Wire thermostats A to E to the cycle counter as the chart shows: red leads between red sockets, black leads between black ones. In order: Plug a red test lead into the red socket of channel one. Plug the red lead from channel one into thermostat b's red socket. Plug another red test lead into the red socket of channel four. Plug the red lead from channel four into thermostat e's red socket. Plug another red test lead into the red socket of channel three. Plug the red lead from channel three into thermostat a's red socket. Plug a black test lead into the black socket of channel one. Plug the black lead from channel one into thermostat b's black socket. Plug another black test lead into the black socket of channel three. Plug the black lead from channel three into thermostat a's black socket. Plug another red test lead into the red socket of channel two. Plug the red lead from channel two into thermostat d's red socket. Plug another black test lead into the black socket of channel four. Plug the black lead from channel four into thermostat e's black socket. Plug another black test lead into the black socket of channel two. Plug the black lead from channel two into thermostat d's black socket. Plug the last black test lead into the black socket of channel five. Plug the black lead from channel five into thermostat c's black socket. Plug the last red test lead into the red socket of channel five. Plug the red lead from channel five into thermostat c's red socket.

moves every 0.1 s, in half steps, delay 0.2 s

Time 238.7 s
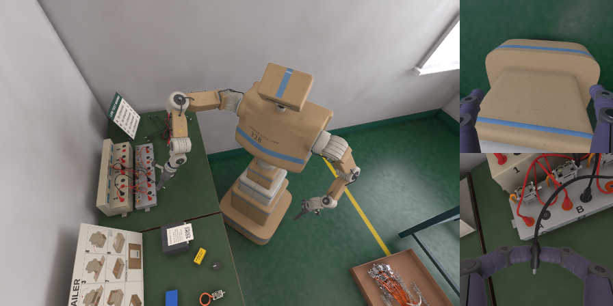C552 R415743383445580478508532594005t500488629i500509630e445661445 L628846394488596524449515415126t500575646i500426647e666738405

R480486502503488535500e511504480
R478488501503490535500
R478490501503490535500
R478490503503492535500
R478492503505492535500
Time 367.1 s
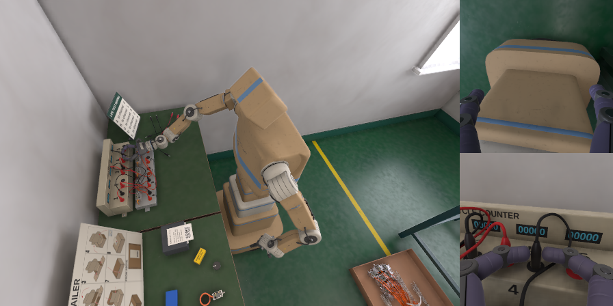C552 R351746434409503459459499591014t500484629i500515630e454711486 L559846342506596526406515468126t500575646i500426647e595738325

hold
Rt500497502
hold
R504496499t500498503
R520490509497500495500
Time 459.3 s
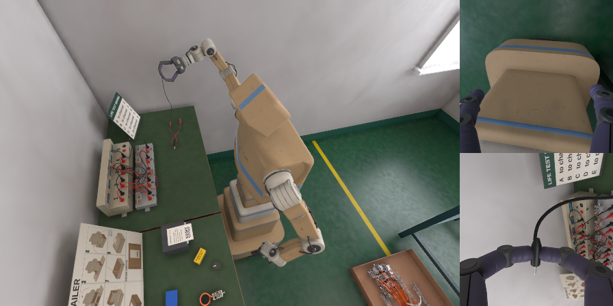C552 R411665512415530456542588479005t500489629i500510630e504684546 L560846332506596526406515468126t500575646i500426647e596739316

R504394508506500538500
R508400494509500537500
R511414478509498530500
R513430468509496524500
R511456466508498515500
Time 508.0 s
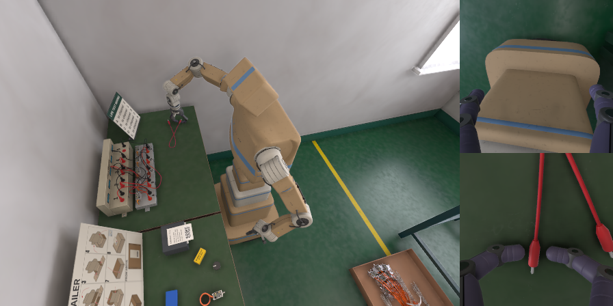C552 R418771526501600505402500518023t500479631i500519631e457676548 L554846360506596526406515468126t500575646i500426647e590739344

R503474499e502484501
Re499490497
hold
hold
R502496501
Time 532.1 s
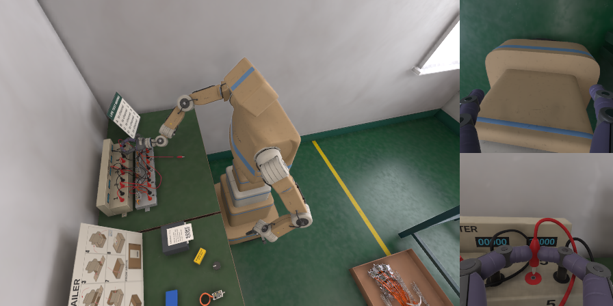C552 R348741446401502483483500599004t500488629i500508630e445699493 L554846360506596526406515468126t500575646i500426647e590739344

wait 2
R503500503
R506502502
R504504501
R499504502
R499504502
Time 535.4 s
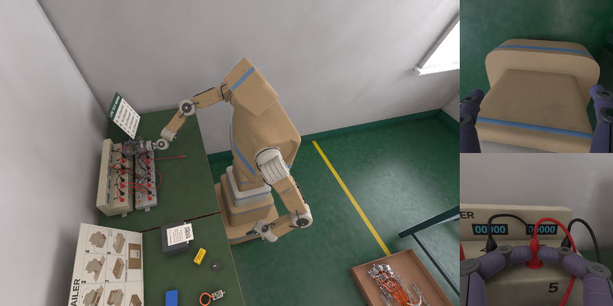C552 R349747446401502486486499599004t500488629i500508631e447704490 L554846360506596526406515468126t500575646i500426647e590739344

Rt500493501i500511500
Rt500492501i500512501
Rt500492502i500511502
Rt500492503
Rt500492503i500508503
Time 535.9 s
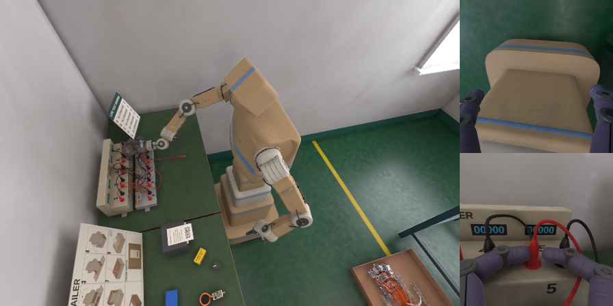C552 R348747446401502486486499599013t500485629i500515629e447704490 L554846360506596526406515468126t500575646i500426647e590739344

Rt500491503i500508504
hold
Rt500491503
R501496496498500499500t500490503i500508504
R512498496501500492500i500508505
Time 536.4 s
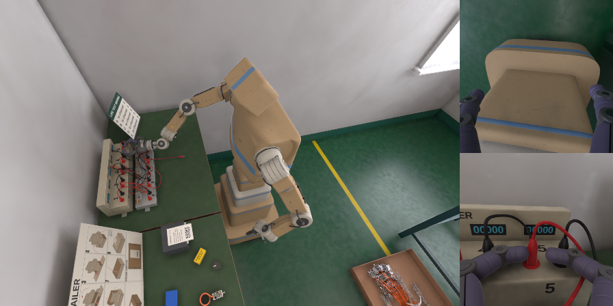C552 R348747447401502486486499599018t500483629i500518629e446704491 L554846360506596526406515468126t500575646i500426647e590739344

R525500496502500482500t500490504
R537502495503500472500
R546502501505500466500t500498501i500501501
R547500503504500463500t500506498i500499500
R546498502504500461500t500507498i500497499
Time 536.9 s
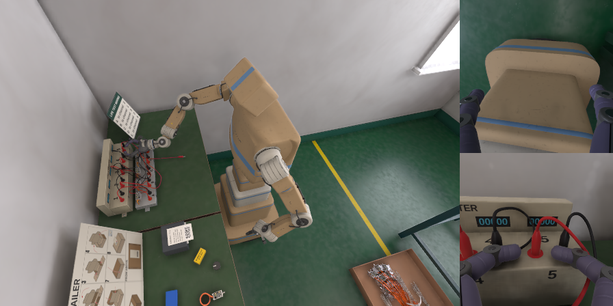C552 R353748446402515486486500599035t500474632i500525633e444697496 L554846360506596526406515468126t500575646i500426647e590739344

R544498502504500461500i500495498
R544498502505500460500t500503499i500495497
R544500502507500460500
R546500502507500460500i500498499
R547498503505500460500
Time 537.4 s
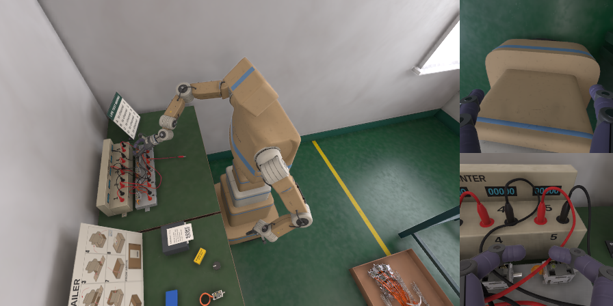C552 R365750446413548487486501599024t500480630i500521632e442691507 L554846360506596526406515468126t500575646i500426647e590739344

R549498504505502460500
R552500502507502460500
R554498503507502460500
R560498503505500460500
R562498504504500461500e500474468
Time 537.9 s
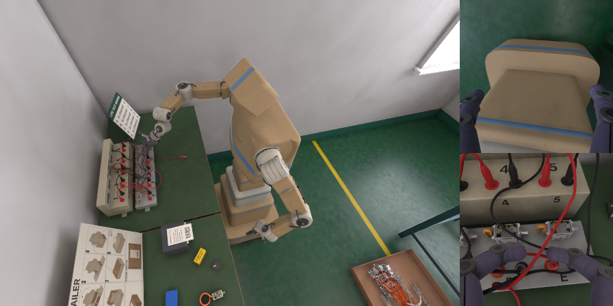C552 R378751447436576490486500599021t500481630i500519631e442688504 L554846360506596526406515468126t500575646i500426647e590739344

R566496505507502460500e502462469
R570496504507502460500t500499501e504458470
R577498504505502460500e502462473
R583500504504502461500e505464478 Le498502499
R597502507506500462500e504468487
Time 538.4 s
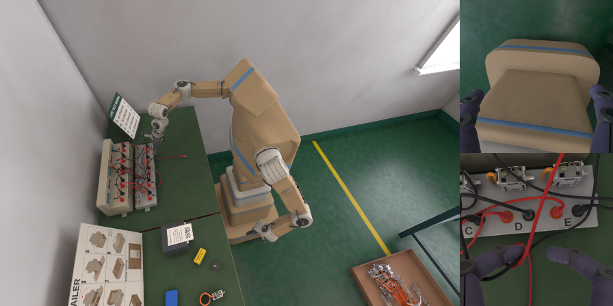C552 R396752448467594495487500599021t500481630i500519631e442679497 L554846360506596526406515468126t500575646i500426647e590739344

R609506507506500464500t500501499e504474495
R607512508503500472500e502480507
R586520507500500481500t500501499e501488511
R555526506501500485500e499502504
R528526503e502502494
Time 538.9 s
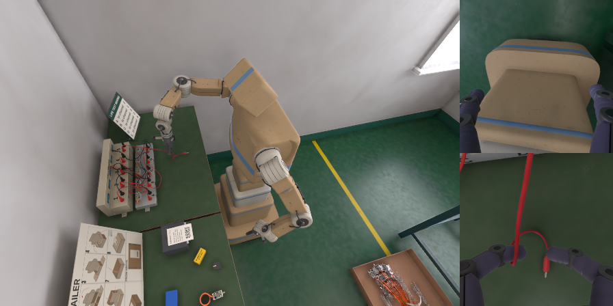C552 R421754448498600500490499599022t500480630i500519631e443671495 L554846360506596526406515468126t500575646i500426647e590739344

R513518500499500496500
R504502501
hold
hold
hold
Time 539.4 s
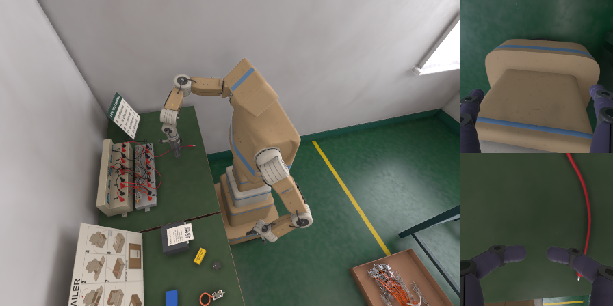C552 R430759449505600501490500600022t500481630i500519631e443671495 L554846360506596526406515468126t500575646i500426647e590739344

hold
R501498503
R501498504
hold
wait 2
R498496525500496500500e500484519
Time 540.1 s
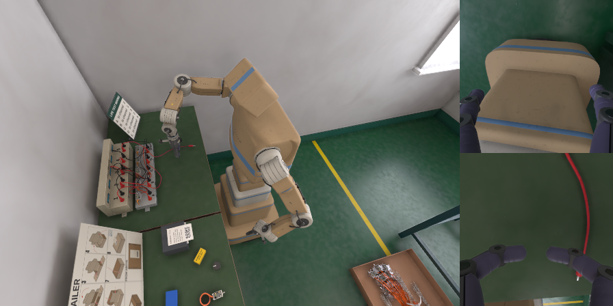C552 R429759449505600501490500600022t500481630i500519631e443671496 L554846360506596526406515468126t500575646i500426647e590739344

R493494553500494500500e502468539
R491484579500492500500e505462561
R490476594500490500500e508466577
R489474602500490500500
R488476601500490500500
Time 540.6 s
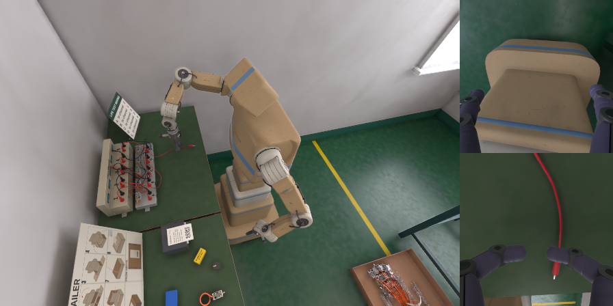C552 R428757462505600501485500599022t500481630i500519631e443666504 L554846360506596526406515468126t500575646i500426647e590739344

R488492593501492498500
R492510575501494498500
R494522549502494501500
R499526523
R499518508
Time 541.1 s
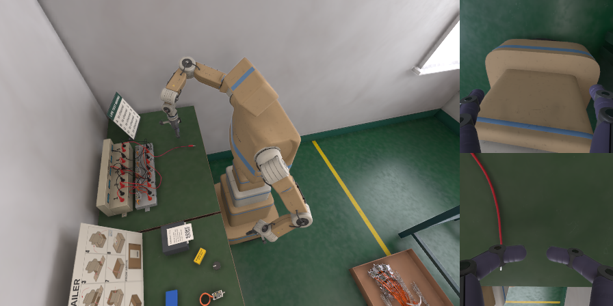C552 R424756485505600501478501597022t500481630i500519631e447663525 L554846360506596526406515468126t500575646i500426647e590739344

R501504503500500500500
hold
hold
R502498501
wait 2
R503498499
hold
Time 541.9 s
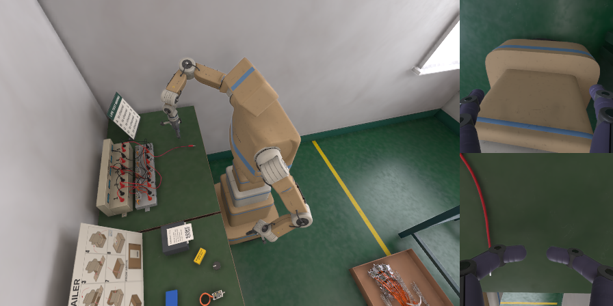C552 R424759487505600501476500597022t500481630i500519631e447665526 L554846360506596526406515468126t500575646i500426647e590739344

hold
hold
B498503499
B493512499
B486524498
B480533497
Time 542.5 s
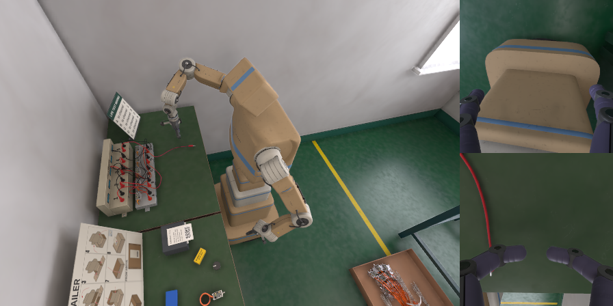C552 R424759486505600501477500597022t500481630i500519631e447665526 L554846360506596526406515468126t500575646i500426647e590739344

B478537497
B479535498
B484528498
B491516499
hold
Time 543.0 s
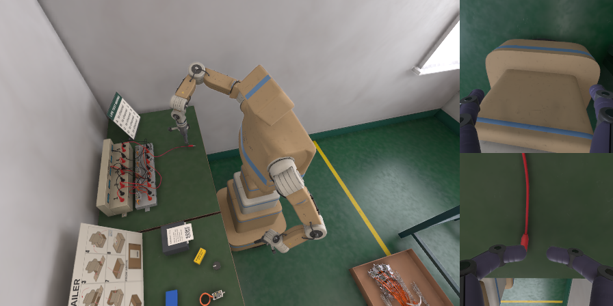C552 R440759473505600502477500597022t500481630i500519631e462665513 L568846346506596526406515469126t500575646i500426647e603739330

hold
hold
hold
hold
hold
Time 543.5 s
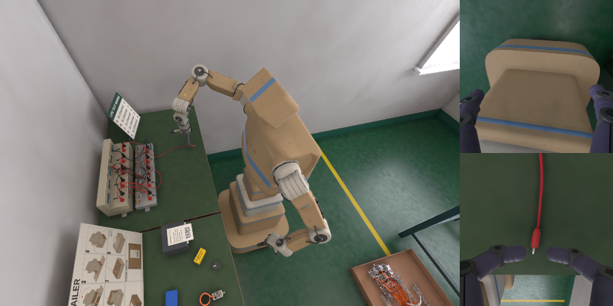C552 R442760471505600501478500597022t500481630i500519631e465665510 L570845343507596526406515469126t500575646i500426647e606739327

hold
R505520504500512500500
R508542507500522500500
R506550506500518500500
R503542503497508501500
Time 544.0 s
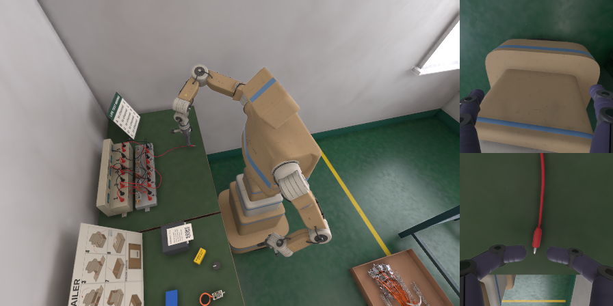C552 R443761471505600501481500598022t500481630i500519631e465666510 L570846343507596526406515469126t500575646i500426647e606739327

R502532501
R502520501
R503508499
R503502499
hold
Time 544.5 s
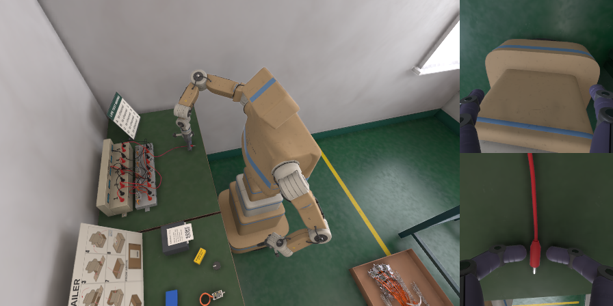C552 R443771471505600500489501599022t500481630i500519630e464673510 L570846343507596526406515469126t500575646i500426647e606739327

hold
R502502501t500504501i500496501
R502504501
hold
Rt500503501i500496501
Ri500496501
Rt500503500i500496500
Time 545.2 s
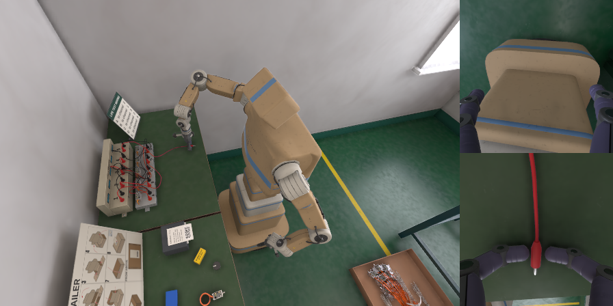C552 R443772471505600500489501599017t500484630i500517630e464673510 L570846343507596526406515469126t500575646i500426647e606739327

Rt500503500i500495500
Rt500503500
Rt500503501i500496501
Rt500499500i500500501
Rt500500499i500497499
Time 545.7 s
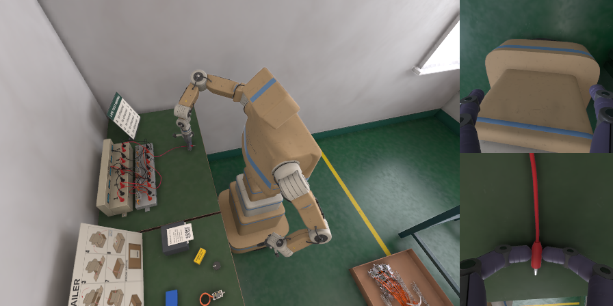C552 R443772471505600500489501599010t500487629i500513630e464673510 L570846343507596526406515469126t500575646i500426647e606739327

Rt500502498i500494497
Rt500504498i500492496
Rt500506498i500491496
R504500501
Rt500506498i500491497
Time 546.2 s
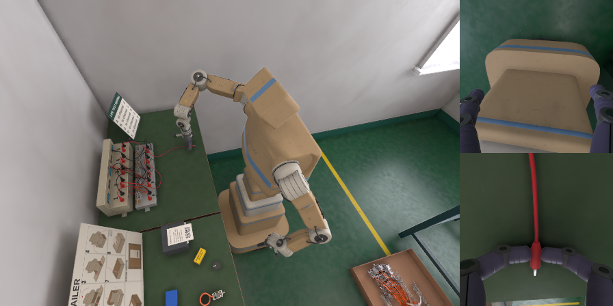C552 R443772471505600500489501599008t500487628i500511628e464673510 L570846343507596526406515469126t500575646i500426647e606739327

Ri500491496
Rt500506498
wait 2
R503494503
R503488503
R502478501t500507496i500490495
R501468498501500503500
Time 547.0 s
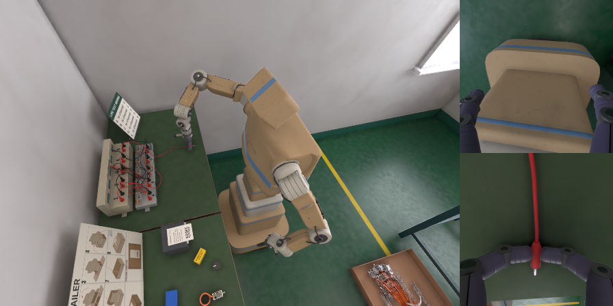C552 R443771471505600500489501599006t500488629i500511629e464673510 L570846343507596526406515469126t500575646i500426647e606739327

R499450497501500504500
R497436497499500508500
R499454497
hold
hold
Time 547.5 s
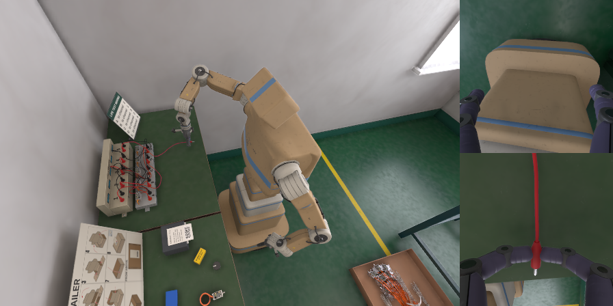C552 R442760471500600500489500599006t500488629i500511629e466667512 L570846343507596526406515469126t500575646i500426647e606739327

R500498500
R500494500t500508495i500487493
R499474496499500504500t500513492i500480487
R494452492499500510500t500514491i500479486
R486426485497500516500t500514491i500479486
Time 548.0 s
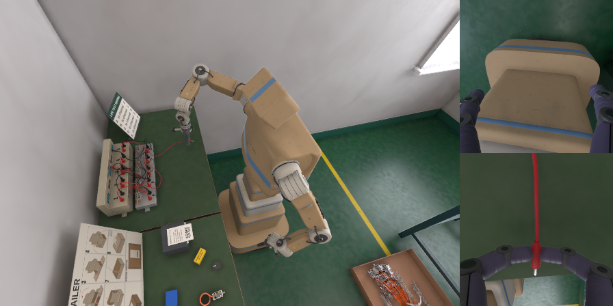C552 R442759471501600500489500599006t500489629i500511629e466666512 L570846343507596526406515469126t500575646i500426647e606739327

R480410477498500518500e516448497
R477406473498500520500e519436487
R475408468496498524500e522434484
R470408465496498526500e521442482
R466410463497500528500
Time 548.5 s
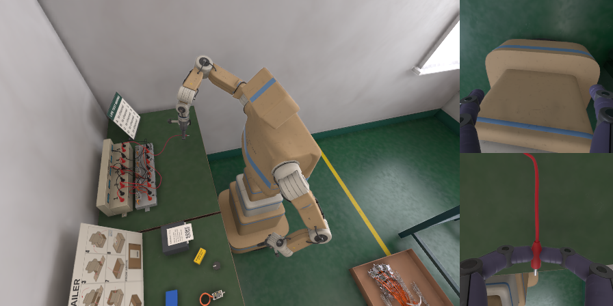C552 R437737465484599497489501599005t500489629i500510629e470654513 L570846343507596526406515469126t500575646i500426647e606739327

R463414460496500532500
R460422455495500534500
R459434453495500534500
R457446452494498536500
R459464453494498538500
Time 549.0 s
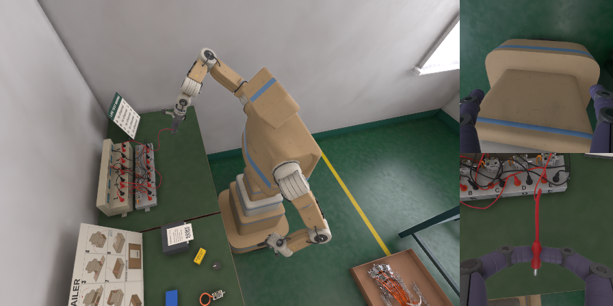C552 R425715453457590493488501599005t500489629i500510629e475642507 L570846343507596526406515469126t500575646i500426647e606739327

R461478453496500539500
R461492453496500539500
R458502455494498536500
R459514457494498536500
R458524456494500538500
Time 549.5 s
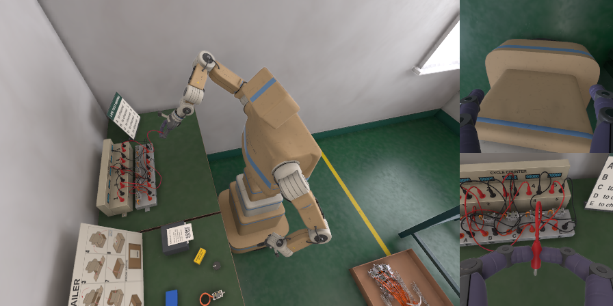C552 R413708440429570490487501599005t500489629i500510629e473640497 L570846343507596526406515469126t500575646i500426647e606739327

R460534455496500539500
R459544453496500539500
R460552455494500538500
R460564455494498538500
R461574458497498535500e481600437
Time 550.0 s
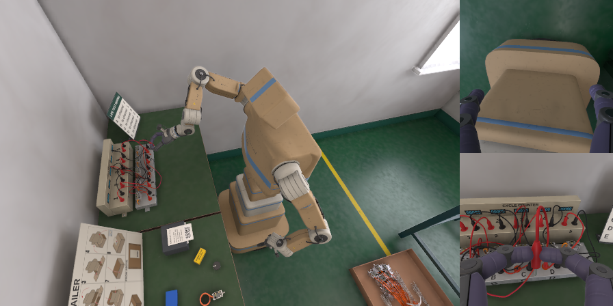C552 R400716427410542487486501599005t500489629i500510629e467651481 L570846343507596526406515469126t500575646i500426647e606739327

R464582461498500533500
R472586470496500530500e503604440
R478588476496498526500e511602449
R487586487498498518500e518596458
R496576494498498512500e518580472
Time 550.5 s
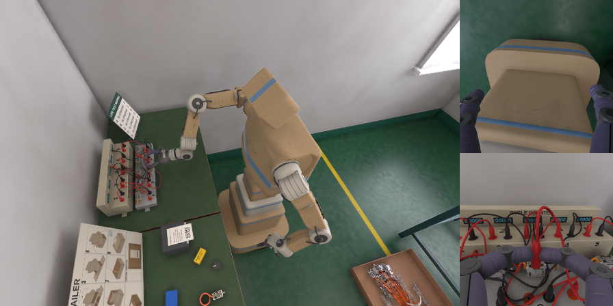C552 R390737416402513486486500599005t500489629i500510629e464676464 L570846343507596526406515469126t500575646i500426647e606739327

R500558500e516564484
R501542503499500502500e511542493
R501524503
hold
hold
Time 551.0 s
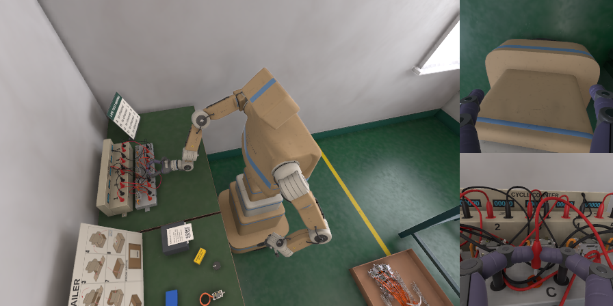C552 R389752414401505486486501599005t500489629i500511629e468696457 L570846343507596526406515469126t500575646i500426647e606739327

R503500503
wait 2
R503504497502490501500e487510532
R504506493501482503500e481522563
R503498497499480504500e488538568
R502494494499476504500t500514491i500478485e495538553
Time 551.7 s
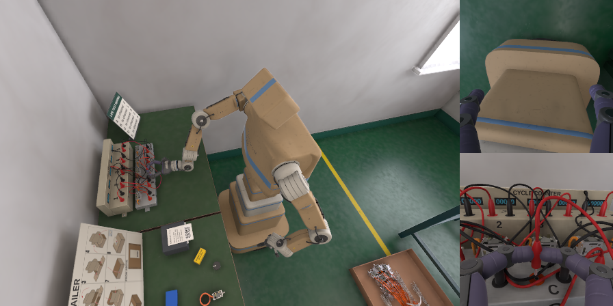C552 R389753413402505483483500599005t500490629i500511629e467697460 L570846343507596526406515469126t500575646i500426647e606739327

R499496491501472504500e500530538
R499500489501474503500e501522523
R499502489501478503500e503518516
R501504492499486502500e504516506
R504506495
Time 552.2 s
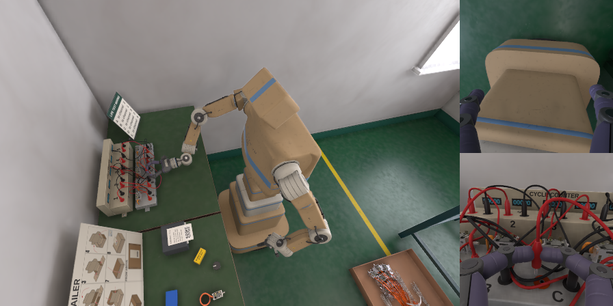C552 R388753411407503464464501593004t500490629i500511629e465704473 L570846343507596526406515469126t500575646i500426647e606739327

R503510497
R503510497
hold
hold
R504508499503502499500
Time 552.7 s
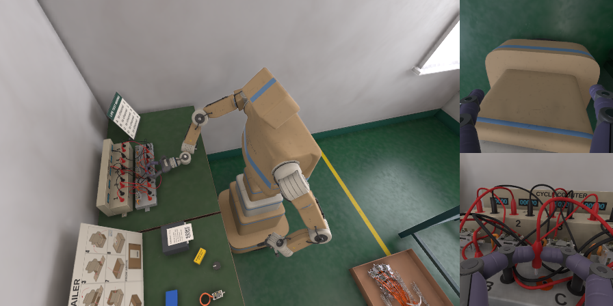C552 R388754410409502459459501591004t500491629i500511629e466707473 L570846343507596526406515469126t500575646i500426647e606739327

R506508502503506499500
R505508504504510501500
R505506504504510501500
R505504504502510501500
R508504503502510501500
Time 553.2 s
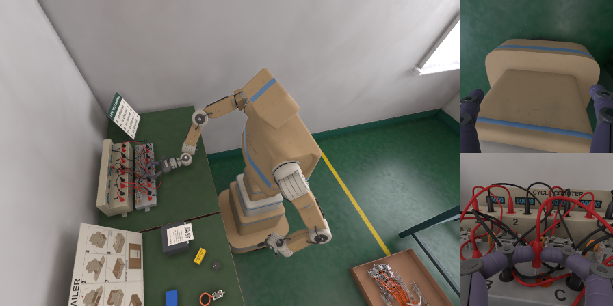C552 R388755411407502464464501593004t500491629i500511629e466707473 L570846343507596526406515469126t500575646i500426647e606739327

R511502504502510501500
R513502504502512501500
R516500508502514501500
R522500511502514501500
R521498513502512501500
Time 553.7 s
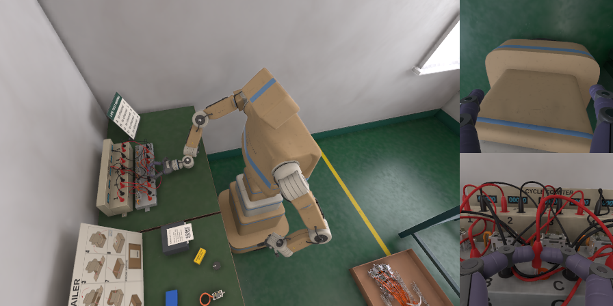C552 R390755412404503473473501596004t500490629i500511629e466708471 L570846343507596526406515469126t500575646i500426647e606739327

R519498513500512500500
R511496510500508500500
R506496506500506500500
hold
R501498503
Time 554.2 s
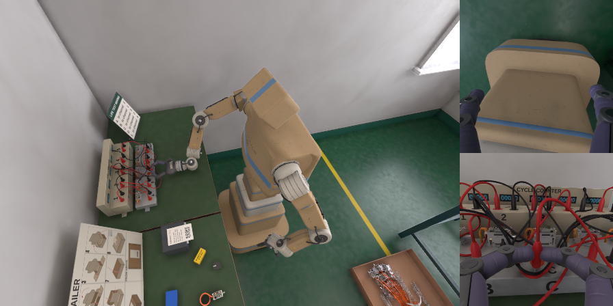C552 R394755414402503483483500598005t500490629i500511630e467708470 L570846343507596526406515469126t500575646i500426647e606739327

hold
hold
R496496501500502500500
R487496500
R484496499500502500500
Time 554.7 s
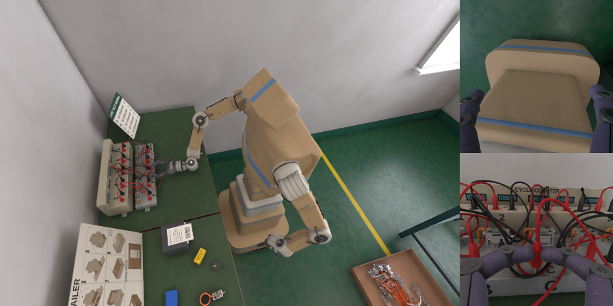C552 R394755415401503484484500599005t500490629i500511629e467708470 L570846343507596526406515469126t500575646i500426647e606739327

R481496500
R483498501
R485496501
R491496501
hold
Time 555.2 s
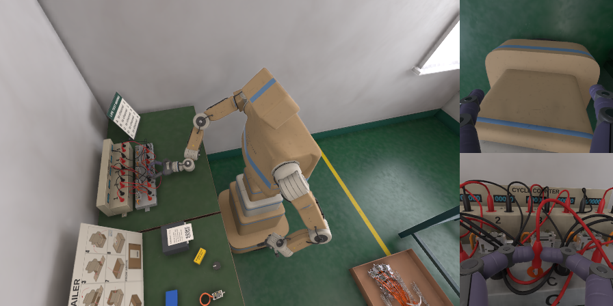C552 R389755414401503485485500599004t500490629i500511629e468710469 L570846343507596526406515469126t500575646i500426647e606739327

hold
R503492499499500502500
hold
R501496498
R498500499499502502500
R496502499
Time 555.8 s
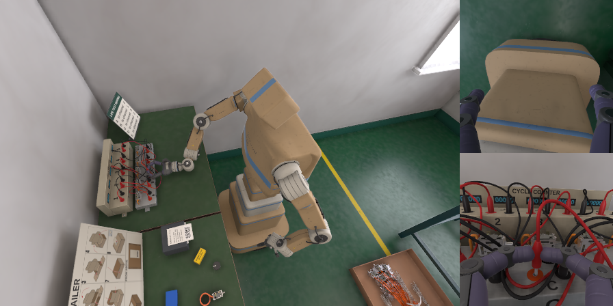C552 R389755414401502485485500599004t500490629i500511630e468710469 L570846343507596526406515469126t500575646i500426647e606739327

R496502499
R500504500
R500504500
R500502500
hold
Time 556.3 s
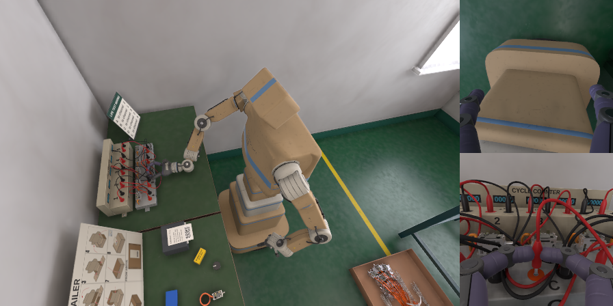C552 R388756413401502485485500599004t500490629i500511630e469712467 L570846343507596526406515469126t500575646i500426647e606739327

hold
R499508502
R501516503
R499520502
R497520501
R497518501
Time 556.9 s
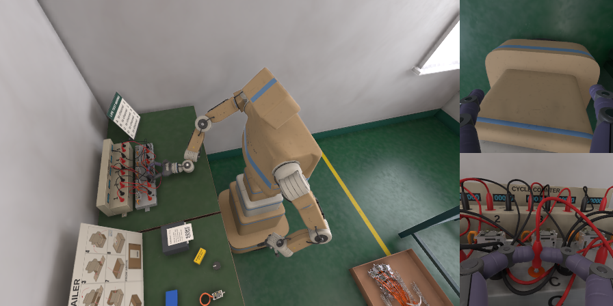C552 R389757414401501486486500599004t500490629i500511630e470713467 L570846343507596526406515469126t500575646i500426647e606739327

R498520499
R498518499i500477484
R498520499
R498520499
hold
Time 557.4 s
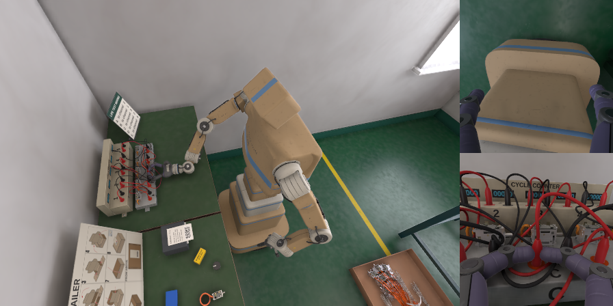C552 R389759414401501486486500599004t500490629i500511630e472716465 L571846343506596526406515469126t500575646i500426647e606739327

hold
R496506499
R496494499
R496492499
hold
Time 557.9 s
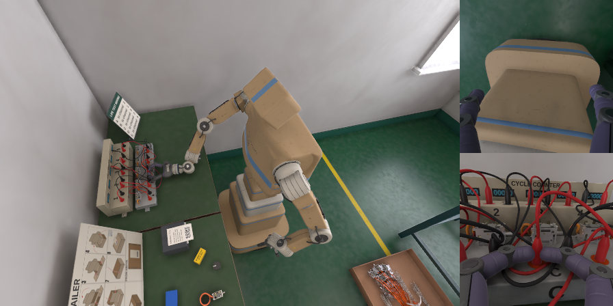C552 R389760414401502486486500599004t500490629i500511630e472716465 L571846343506596526406515469126t500575646i500426647e606739327

hold
R500494500t500514490
R502498501500500500500t500509493i500482488
Rt500499498i500495496
R504498501t500493501i500505500
R510496501t500492501i500507500
